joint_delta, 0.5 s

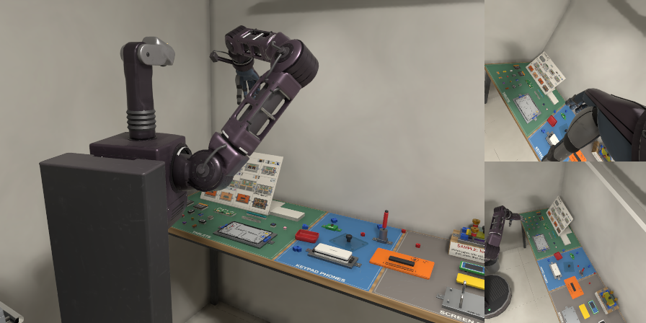R joints 163 38 -125 102 115 -74 52, 433 -137 615, 0 0 -100, 100 0 0, 81, tips 13 -10 103, 18 89 104, 3 90 105, -11 90 102, -24 88 86. Torso joints 789. Base. Camera -743 -479 754, 92 27 -27, 28 -96 1

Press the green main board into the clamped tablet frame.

R501500501500501499500500 B616507507
